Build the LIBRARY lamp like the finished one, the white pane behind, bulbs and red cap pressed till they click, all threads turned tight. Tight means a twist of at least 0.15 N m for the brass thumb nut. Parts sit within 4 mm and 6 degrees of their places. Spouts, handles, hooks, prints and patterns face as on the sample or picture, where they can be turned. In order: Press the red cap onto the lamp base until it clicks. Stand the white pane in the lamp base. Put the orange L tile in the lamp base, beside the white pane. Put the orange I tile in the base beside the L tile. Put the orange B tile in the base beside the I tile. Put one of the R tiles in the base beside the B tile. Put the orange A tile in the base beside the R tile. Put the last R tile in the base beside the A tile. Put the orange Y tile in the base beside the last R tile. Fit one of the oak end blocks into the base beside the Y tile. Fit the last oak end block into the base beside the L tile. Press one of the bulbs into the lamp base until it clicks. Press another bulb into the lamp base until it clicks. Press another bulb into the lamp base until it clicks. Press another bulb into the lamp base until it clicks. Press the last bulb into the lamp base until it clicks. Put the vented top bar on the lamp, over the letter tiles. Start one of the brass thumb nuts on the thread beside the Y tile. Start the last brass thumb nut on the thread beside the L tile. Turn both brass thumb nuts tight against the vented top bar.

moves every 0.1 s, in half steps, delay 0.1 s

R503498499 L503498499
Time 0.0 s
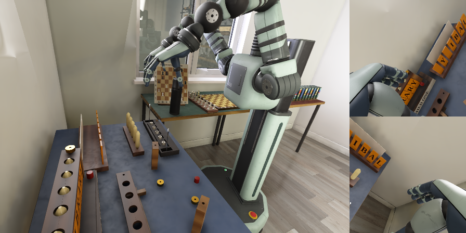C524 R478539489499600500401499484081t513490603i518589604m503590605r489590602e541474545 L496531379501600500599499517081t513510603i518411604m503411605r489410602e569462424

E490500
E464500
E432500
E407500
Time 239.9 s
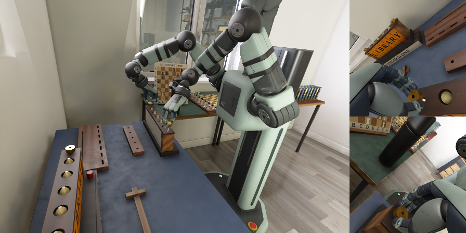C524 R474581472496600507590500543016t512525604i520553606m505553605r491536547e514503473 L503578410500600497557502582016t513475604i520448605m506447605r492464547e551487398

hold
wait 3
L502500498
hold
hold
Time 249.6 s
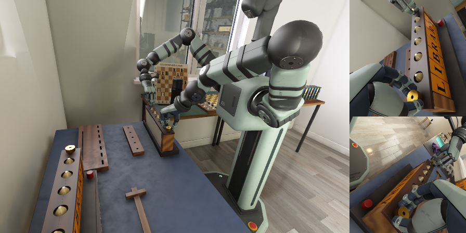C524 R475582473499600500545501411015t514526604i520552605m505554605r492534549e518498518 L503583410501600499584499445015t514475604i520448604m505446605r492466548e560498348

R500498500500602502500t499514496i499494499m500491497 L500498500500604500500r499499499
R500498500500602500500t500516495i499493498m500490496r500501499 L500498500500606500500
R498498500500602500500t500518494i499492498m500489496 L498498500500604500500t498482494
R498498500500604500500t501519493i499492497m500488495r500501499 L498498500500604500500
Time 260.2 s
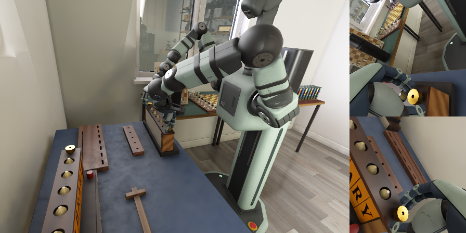C524 R475582472499600500430500428032t513517604i520561605m505561605r492534554e533490527 L503583410501600499476500403031t513482604i520439605m506439606r491466554e549499356

R502498502502396500500 L502498500500398500500
R502498500500396500500 L500498500500396500500e537492479
R502500500500396500500 L500498500500396502500
R502500500500398500500 L500500500500398502500
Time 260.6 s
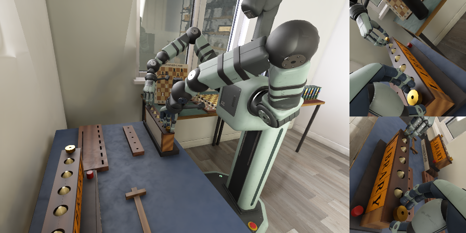C524 R475582473499600501491501400031t513518604i520561605m505561605r492534555e525496527 L503583410501600499541498409031t513482604i520439605m506439606r491466556e560497348

R504498501500400500500 L500498502500402502500
R504500502500402500500 L500498502500402500500e481460584
R502500502500402500500 L500498500502400500500e464474588
R502500500502402500500 L500500500502400500500e456482603
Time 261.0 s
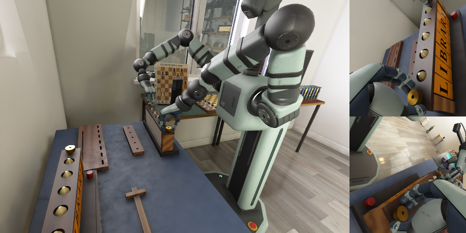C524 R475582473499600500569501428031t513518604i520561605m505561605r492534555e514500514 L503583409502600498595498470031t513482604i520439605m506439606r491466556e560489361

R502498498502400500500 L500500500500398500500
R502498498500398500500 L500498500500396502500e473492630
R502498500500398500500 L502496500500396502500
R502498498500408500500 L502500498500406500500
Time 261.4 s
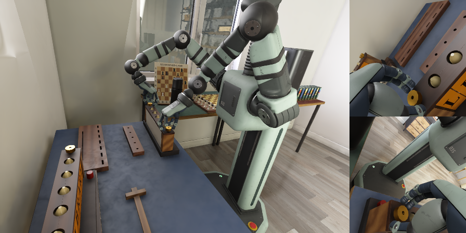C524 R474582472499600500599501485031t513518604i520561605m505561605r492534555e510502493 L503583409502600498594499534031t513482604i520439605m506439606r491466556e553485386

R502498498500428500500 L502500498500426500500
R502498498500452500500 L502500498500452502500
L502498500500478502500
R504498501500496500500 L502498500500494500500
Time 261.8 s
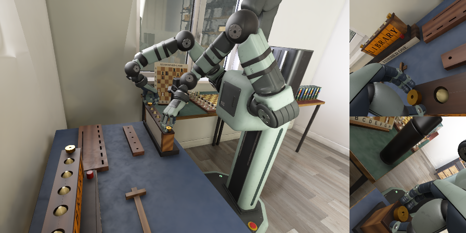C524 R474582472499600500588501548031t513518604i520561605m505561605r492534555e513503475 L503583409501600499554501584031t513482604i520439605m506439606r491466556e549488400

hold
hold
Rt500503500i500497500m500497500 Lt500498501i500504500m500504500
R502500500t500506500i500494500m500494500e491508505 L500500498500502500500t500494501i500505500m500506500
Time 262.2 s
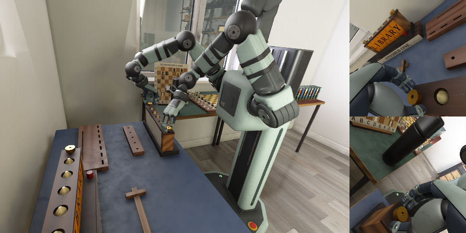C524 R475582472499600500587501550031t513518604i520561605m505561605r492534555e513503474 L503583409501600499551501586031t513482604i520439605m506439606r491466556e549488400

R502500500500502502500t500509500i500491500m500491500e489510507 Lt500491500i500505500m500506500
R502500500502504500500t500504500i500495500m500495500 L502500498500504500500t500494500i500506500m500506500
R502500500502504500500t500498500i500495500m500495500 Lt500499500i500506500m500505500
R502500498500506500500t501505498i499498499m500498498 L502498498500506500500t500494498i500502499m500503498
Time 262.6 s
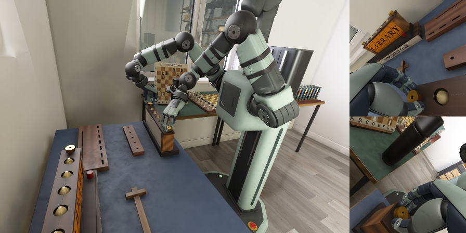C524 R474582472499600500588501548019t512523605i520554605m505554606r492534555e512504475 L502583409501600498553501585019t513477605i520446606m506446606r491466556e549488400

R502498498500520500500t501513496i499496498m500495497r500500498 L502498500500520500500t501486496i499503498m499505497r500500498
R502500500500538500500t502516495i499495498m500494497 L502498500500538500500t501482495i499505498m499507497
R504498501500566500500t501514496r500500497 L502498500502566500500t500484495r500500497
R504498501500590500500 L502498498502590500500t500484495i499506499m500508497e517488411
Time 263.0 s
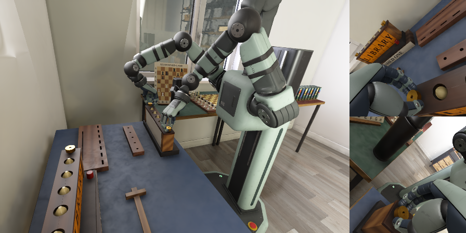C524 R474582472499600500596501529016t512525604i520553605m505554605r492534554e510504481 L503583409502600498570500572016t514475605i520447605m505446605r491466554e550487397

R504498501500602500500t502515495i499493498m500493497r500500498 L502498498500600502500t500482494i499507498m500509496r500500498
R504498501500604500500t503517495m500492497r500500498 L502498498500602502500t500480492i499508497m500510495r500500498
R502498498500602502500t503519493i498492497m499491496r500500498 L502498498500602500500t500479492r500500498e520538347
R502498498500600500500r500500498 L502498498502600500500r500500498
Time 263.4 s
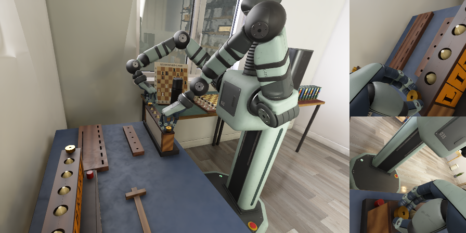C524 R475582472499600500594501465016t512525604i520552605m505554605r492534551e510502501 L503583409502600498599499516015t514475605i520448605m505447605r491466552e555486375

R504498499500598500500t503516495i498493498m500492497r500500498e538482580 L500498498502598502500r500499498
R502498498500598500500t502512496i499494498m500494498r500501498 L500498498500598502500
R502498498500600500500t501513496 L500496498500602500500r500499498
R502498500500602502500t501516495i499493498m500493497r500501499 L498498498502604500500
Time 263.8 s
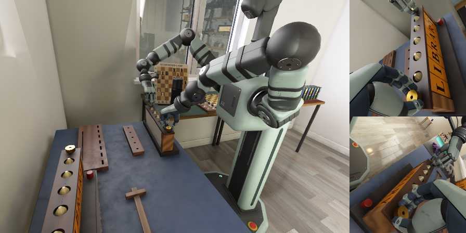C524 R475582472499600501536501407015t513525604i520553605m505553604r492534548e518498518 L504583410501600498578498438014t514474604i520448605m505447605r491465549e559498348

R502498500500602502500t501518494i498492498m500492497r500501499 L498498498502604500500
R502498498500602500500t501519493i498491497 L498496498502604500500r500499499
R500498498500602500500m500491496 L498498500500604500500
R500498500500602500500t502518494r499501499 L498498500500604500500
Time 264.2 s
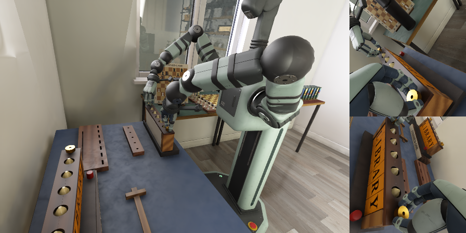C524 R475582473499600501462500408015t512525604i520553605m504553605r492535547e529493527 L504583410501600499513499401015t514474604i520448605m505446605r491465547e556505344

R500498500500602500500 L498496500502604500500
R500498500500602500500 L498496500502604500500
R500498500500602502500e507464398 L500498502500602500500
R500498500500600502500e494480402 L500498502500600500500
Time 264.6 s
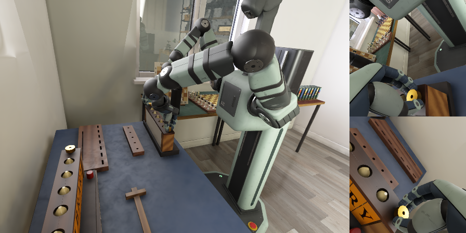C524 R475582472499600501409500459015t513526604i520553605m504553605r491536547e535484517 L503583409501600500441500419015t514474604i520448605m505446605r491464547e545503358

R500498500500600500500 L500496502500602500500
R500498502500602500500e494498376 L499496504498602500500
R500498502500590502500t501514496i499493498m501493498 L502496502498588500500
R502498502498568502500 L502496502498568500500
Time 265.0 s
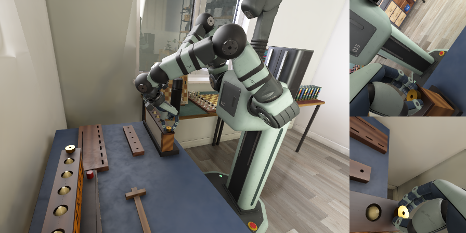C524 R474582472499600501403499523015t513525604i520553605m504553604r491536547e535481493 L503583409501600500404501471015t514474604i520448605m505446605r491464547e538499384

R502496502498540500500t501513496i499494498m500494498 L502496502500542500500
R502498502500516500500
R502498500 Lt499480493
Rt501516495i499493498m500493497 L502496502498500500500
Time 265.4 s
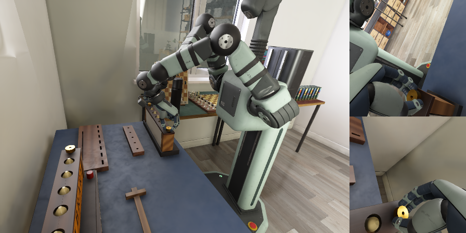C524 R474582472499600500416499554016t513525604i520553605m505553605r491536547e534483483 L503583409501600500400501504015t514474604i520448605m505446605r491464547e538498396

Rt500513496i499494498m500494497
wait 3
R502496502
hold
hold
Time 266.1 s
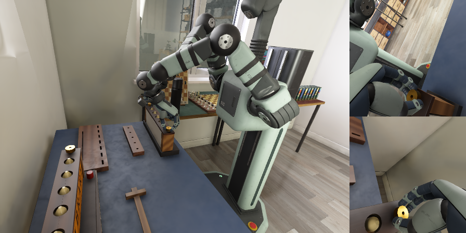C524 R474582472499600500416499553015t513525604i520553605m505553605r491536547e534483483 L503583409502600500400502504015t513474604i520448605m505446605r491464547e538498397

Rt500511497i499495499m500495498 Lt499482493i498507498m500510496
R502496502500498500500t500505498i499498499m500498499 L504498502500498500500t499492497i499503499m500505498
R502496502500496500500t500500499i500500499m500501500 L504498502500496500500t500501500i501500500m499500500
R502498502500494500500t500499500i500501500 L504498502500494500500i500499500m500499500
R502498502500480500500m500501500 L502498502500480500500i500499500m500499500
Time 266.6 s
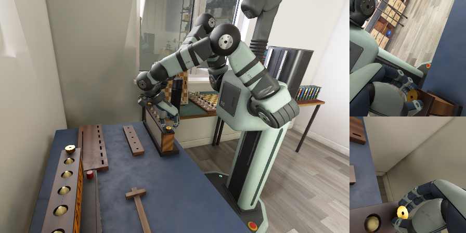C524 R474582472499600500415499553017t513524604i520553605m505554605r491536547e534482484 L503583409502600500400502503016t513475604i520447605m506445605r491464547e538498396

R502498500500460500500i500501500m500501500 L502498500500460500500t500500499i500499500m500499500
R502498500500432500500t500499500i500502500m500502500 L502498500500432500500t500501500i500498500m500498500
R504498501500410500500t500495500i500505500m500505500r500499501 L502500500500410500500t500506500i500494500m500495500r500501501
R504500501498400500500t499494500i500505500m500505500r500499504 L502498500500400500500t499507500i500493500m500495500r500501504e520510388
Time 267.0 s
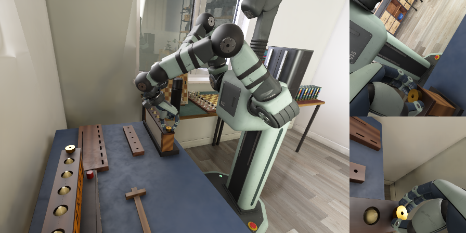C524 R474581472499600501403499525020t513522604i520555605m505555605r491536547e535481493 L503583409501600500404501474020t513477604i521445605m505444605r491464547e537499385

R502500500500400500500t499496500i500504500 L504498501500400500500t499505500i499495500m500497500r500502505
R502498502500400502500t500499500r501499505 L504498501500400500500i499498500r500501505
R502498500500398502500m501501500r501499504 L502498500500398500500r500501504
R502498500500396502500r500499504 L502498500500398500500r500500503
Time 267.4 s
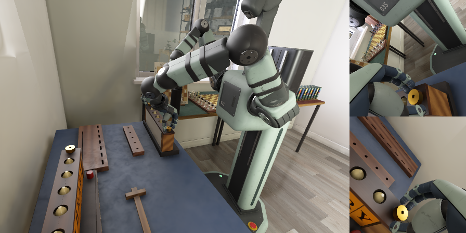C524 R474582473499600500411500454030t512517604i520560605m505560605r491535551e534487522 L503583410501600499447500415031t513483604i520439605m505439605r491466552e544500362

R502500500502396500500 L502498500500398500500
R502498500502396500500 L500498500500398500500e553500450
R502498500500396502500r500500501 L500498500500398502500
R502500500500396500500 L500500500500398502500
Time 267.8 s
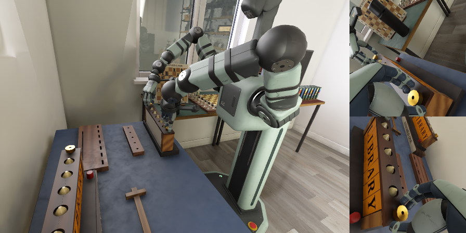C524 R474582473499600501469501405030t513518604i520560605m506561605r491534555e529495531 L503583410501600499520499402032t513483605i520439605m505439605r491466555e556500349

R504500502500396500500 L500498500500398500500e517476512
R504500502500398500500 L500498500500398500500
R502498500500402500500 L500498500500400502500
R502498500500402500500 L500498502500402502500e476456594
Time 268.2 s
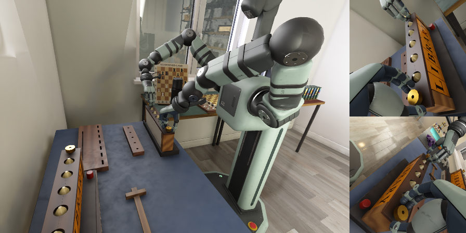C524 R474582473498600500544501410030t513518604i520560605m506561605r491534555e518499521 L503583410502600499582498443032t513483605i520439605m505439605r491466555e561495351

R504500501500402500500 L500498502502402500500
R502500500500402500500 L500500502502400500500
R502498500502400500500 L502498500500396500500
R502498500502398500500 L502498500500396502500e476496626
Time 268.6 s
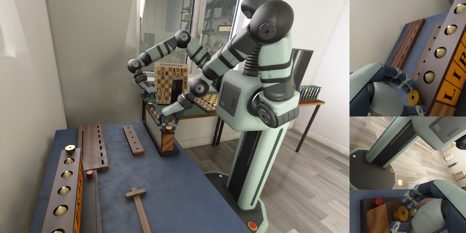C524 R474582473499600500593501463030t513518604i520560605m506561605r491534555e511501503 L503584409502600499599498513032t513483605i520439605m505439605r491466555e556485376

R502498498500398500500 L502498500500396502500
R502498496500414500500 L500500498502412500500
R502498498500434500500 L502500498502434500500
R502498498500462500500 L502500498500460502500
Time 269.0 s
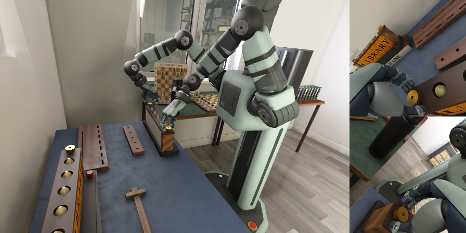C524 R474582472499600500594501534030t513518604i520560605m506561605r491534555e512502480 L503583409502600499565500576032t513483605i520439605m505439605r491466555e552486399

R504498501500486500500e498510484
L502500502500498500500
R502500500
Lt500499500m500501500
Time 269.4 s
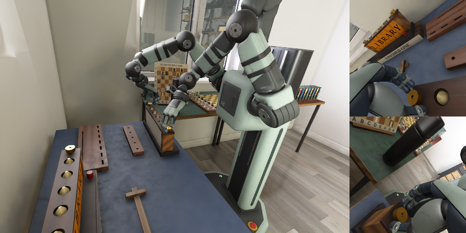C524 R475582472499600500586501550030t513518604i520560605m506561605r491534555e513503474 L503583409501600499551501586032t513483605i520439605m505439605r491466555e550488402

Rt500504500i500497500m500497500 L502498498t500495500i500503500m500504500
Rt500507500i500493500m500493500 L502498498500502500500t500492500i500507500m500505500
R502498500500502500500t500510500i500491500m500490500 Lt500495500i500510500m500505500
Rt500504499i499499500m500499500 L502500498500502500500t500495500i500504500m500505500
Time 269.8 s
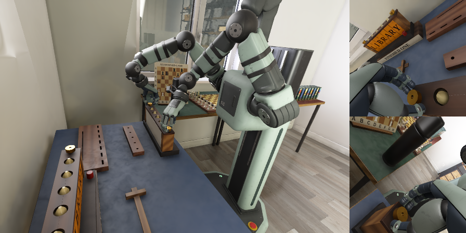C524 R474582472499600500587501550027t513520604i520559605m506559605r491534555e513503474 L503583409501600499551500586027t513480605i520440605m505441605r491466555e550487402

R502500500500504500500t501510497i499498499m499498498r500500498e493508507 L502500498500504500500t500496500i500504500m500505500
Rt502517494i499495498m499494497e491508509 L502498500500504500500t500499500i500501500m500501500
R502498500502514500500t502519494i499493498m499492497r500500498 L502498500500514500500t501491497i499504499m500504498r500500499
R504498501502532500500t502519494i499493498m500491497r500500498 L502500500500532500500t501483494i499507498m499508496r500500497
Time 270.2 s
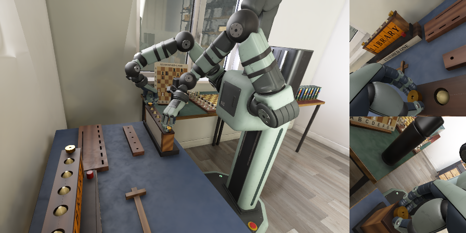C524 R474582472499600500588501548017t513525604i520554605m505555604r491534554e512503475 L502583409501600499553500585018t513476605i520447605m506446606r491466555e550487402

R504498501500558500500t501518494i499493498r500500498 L502498500500558500500t502479492i499509497m499510495
R504498501500584500500i499492498m500491497r500500498 L502498500500584500500t501481493
R504498501500600500500r500500498 L502498498502598500500t501480493i499509497m500510496r500500498e518492393
R504498501500604502500i499493498r500500498 L502498498502602500500r500500498
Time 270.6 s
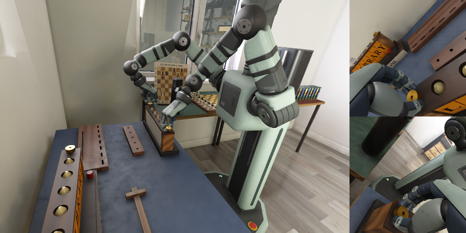C524 R474582472499600500600501509015t513526604i520552604m505554605r491534552e509503489 L503584409502600498583499556014t514474604i520449605m505447605r491466552e554484393

R504498499500602502500 L502498498500602502500t500480493r500500498
R504498499500600500500r500501498 L502498498500600502500r500499498e517548349
R502498498498598500500t502512496i499496499m500493498r500501498 L502498498500600500500
R502498498500598500500r500501498e541482576 L500498498500598500500t500483494i498507498m500508497r500499498
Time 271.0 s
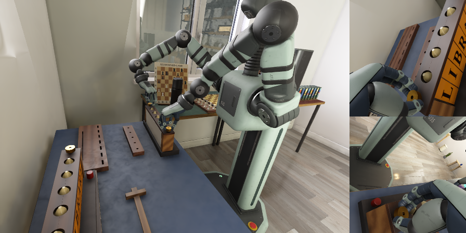C524 R475582473499600501578501437015t512526604i520552605m505555605r491534549e513500509 L503584410501600499599498484014t514474604i520449605m505447605r491466550e558489364

R502498498500598500500 L500498498500600500500t500480492i498508497m500510496r500499498
R502500500500600500500t501514496i499495498m500493497r500501499 L500498498500602500500
R500500500500602500500 L500498498500604500500i499509497r500499499
R500498500500602500500t501516495i499494498m499492497 L500498498500604500500
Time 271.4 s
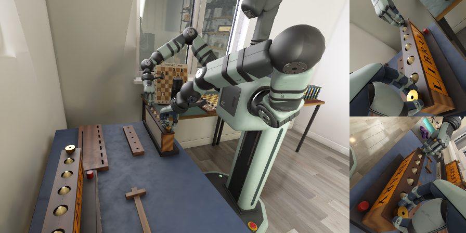C524 R475582473499600500515501401015t513526604i520552605m505554605r491536547e523496524 L503583410501600499562499422014t514474604i520449605m506447605r491464548e560501345

R500498500500602502500t501518494i499493498m499491497 L498498500500604500500
R500498500500604502500t501518493m499490496 L498498500500606500500
R498498500500604500500t501519493i499491497m500489496 L500498500500606500500
R498500500500602500500 L500498500500604500500
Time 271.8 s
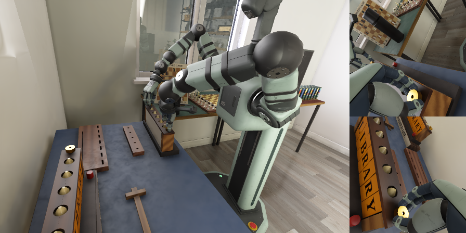C524 R475582473499600501450500413015t513527604i520553605m505555605r491536547e533490527 L503583409500600500500500400014t514474604i520449605m506447605r491464547e552503350

R498500500500602500500t501516495i499492498m500490497 L500498500498602500500
R498500502500600500500t500514496i499494498m500491497e499476401 L500498502498602500500t498481493
R500500502500600500500t500513496m500492497e491490398 L500498502498602500500
R499500504500602500500 L500498502496602499500
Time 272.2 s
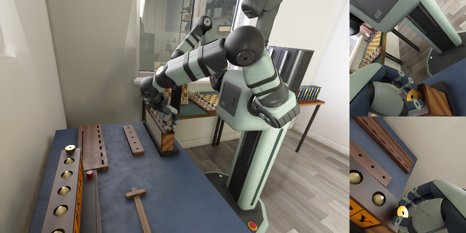C524 R475582472499600501402499480015t513526604i520552605m505554605r491536547e535482508 L503583409500600501424501434014t514474604i521449605m506446605r491464547e541500369

R500498502500596500500t500516494 L500498502496594499500
R500498502500576502500t500516495 L501498504496574499500
R501500504500550502500t500514495 L501498504498548500500
R501498504500524500500t500515495 L502498502498524500500
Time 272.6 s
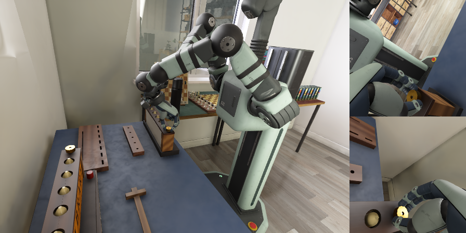C524 R474582472499600500411499545015t513525604i520552604m506554605r491536547e535482486 L503583409501600500400501494014t513474604i520449605m506446605r491464547e538498393

Rt500518494i498494498m499491496
Rt501520493i498493498
Ri499492498m499490496
Rt500512497i500495499m500495498 Lt500489497i499505499m499506498
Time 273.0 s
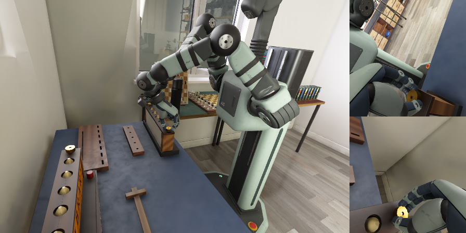C524 R474582472499600501416499554015t513526604i519552605m505554605r491536547e535483483 L503583409501600500400501505014t512474604i520449605m506446605r491464547e538498397

R501498504500498500500t500501500i500499500m500499500 L502498502500498500500t500499500i500501500m500501500
Rt500499500i500501500m500501500 Lt500501500i500499500m500499500
R502500502500496500500m500501500 L502498502500498500500
R502500502498488500500t499500500i500501500m500501500 L502498502500488500500i500499500m500499500
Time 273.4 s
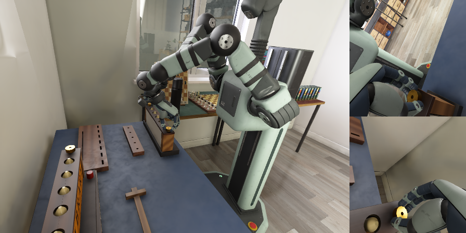C524 R474582472499600501416499554018t514523605i520553605m505555605r491536547e535483483 L503583409502600500400502504018t513476604i521448605m506444606r491464547e538498396

R502500500498472500500t499500500i500502500m500502500 L502500500500472500500t500501500i500499500
R502500500500448500500t499496500i500505500m500505500 L502500500500448500500t500504500i500496500m500496500
R502498500500422500500t499494499i500507500m500505500r500499504 L502500502500422500500t500507500i500491499m500493499r500501504
R502498500500404500500t498494499i500505500m500504500r500498505e493506632 L504498501500406500500t500505500i499491499m500495499r500502505e513508397
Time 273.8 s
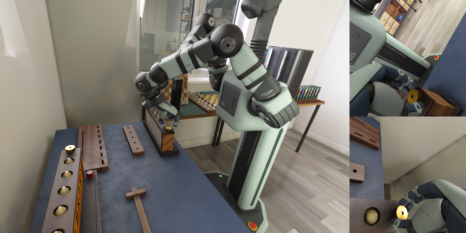C524 R474582472499600501404499527024t514521605i520556605m505558605r491536547e535481489 L503583409501600500403501475023t513478604i521444605m506442606r491464547e537499388

R504498501500400500500t499497500r500498506 L504498501500400500500i499495500m500498500r500502506
R504498502500400500500i500501500r500499504 L504498502500400500500i499499500m500501500r500501504
R502498500500398502500t500501500r500500503 L502498500500400500500r500500503
R502498500500398502500 L502498498500398500500i500501500e551502416
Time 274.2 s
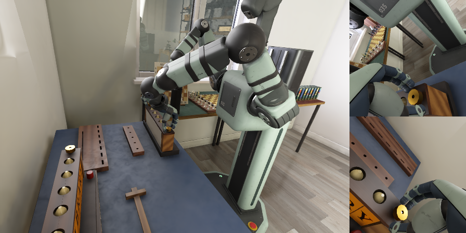C524 R475582473500600501410500456031t512517605i520560605m505561605r491534554e534485518 L503583410501600500445500417032t512482604i520438605m506439605r491466554e543499367

R502500500500396500500 L502498500500398500500
R502500500500396500500r500500501 L500498500500398500500
R502500502500396502500 L500500500500398500500
R502498502500396502500 L502498500500398500500e542492475
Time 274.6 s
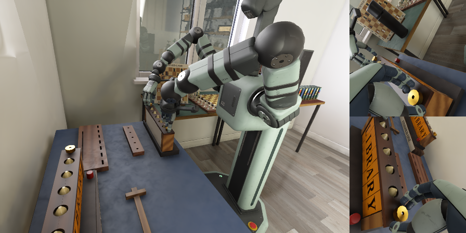C524 R475582473499600500466500406031t513518604i520561605m505561605r491534555e530495532 L503583410501600499518499402031t512482604i520439605m506439605r491466555e554498352

R502498500500396500500 L502498500500396502500
R502500500500396500500 L500498500500396502500
R502500500500398500500 L498498500500398500500
R504500501500398500500 L500500502500398500500e482462578
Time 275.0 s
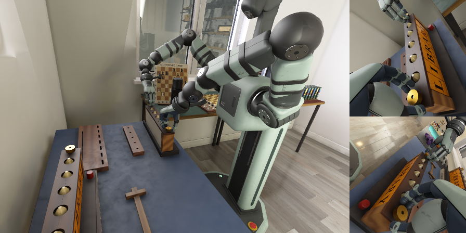C524 R474582473499600500542500409031t513518604i520561605m505561605r491534556e520499524 L503584410501600499581498442031t512482604i520439605m506439605r491466555e562494352

R504498501502400500500 L500500500500398500500e465476584
R502498500502402500500 L500498500502400502500e460480604
R502498500500400500500 L500498500502398502500
R502500500500398500500 L502498500500396500500
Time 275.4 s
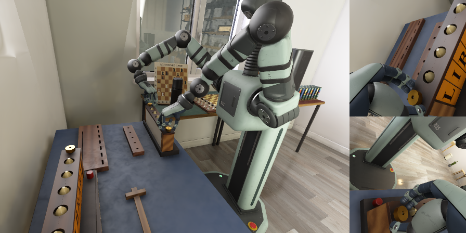C524 R474582473499600500589501454031t513518604i520561605m505561605r491534556e511501506 L503584409502600499600498503031t512482604i520439605m506439605r491466555e556487371

R502500500500398500500 L502498500500396500500
R502498498500404500500 L500498500500402502500e470518591
R502498496500424500500 L500500498500422502500
R502498498500448500500 L502500498500446500500
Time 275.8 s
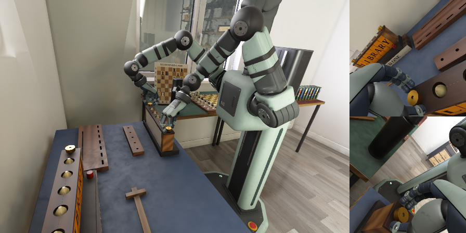C524 R474582472499600500594501534031t513518604i520561605m505561605r491534556e511502483 L502583409501600498565500576031t512482604i520439605m506439605r491466555e551486396

R502498500500474500500e502510468 L502500500500474500500
hold
hold
L502498498500500500500
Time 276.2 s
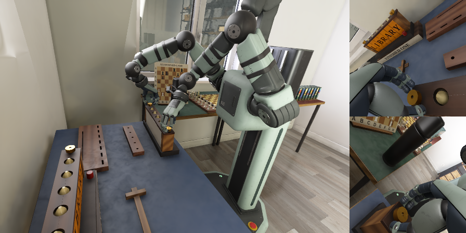C524 R474582472499600500587501550031t513518604i520561605m505561605r491534556e513503474 L502583409501600498551501586031t512482604i520439605m506439605r491466555e549488401

hold
hold
L502500500
hold
R502500498
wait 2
Rm500499500
R504500501500502502500t500504500i500496500m500496500 L502498498500502500500t500496500i500503500m500504500
